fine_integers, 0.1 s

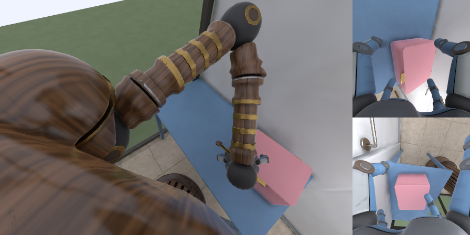R 464 -646 1138, 2 9 -100, -52 85 6, 129, tips 0 -74 179, 146 0 157, 0 74 179, -146 0 157. L 412 -128 1053, 58 -14 -80, 71 56 42, 160, tips 0 90 179, 89 0 179, 0 -89 179, -90 0 179. Base. Head 35 58. Camera 92 34 1686, 43 31 -85, 57 -82 0
46425,-64590,113812,-8434,29785,1228,12862,0,-7428,17896,14573,4,15731,-18,7393,17861,-14627,17,15721,41152,-12821,105314,12193,21983,2290,15987,0,9002,17874,8932,1,17873,35,-8944,17879,-8957,-47,17866,0,0,0,6125,10118

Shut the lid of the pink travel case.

46409,-64610,113812,-8434,29790,1225,12938,0,-7459,17897,14580,5,15723,-18,7421,17861,-14640,18,15766,42702,-9912,105961,12437,22359,2210,16019,0,9021,17825,9008,1,17858,36,-9011,17868,-8976,-47,17815,0,0,1,6107,10119
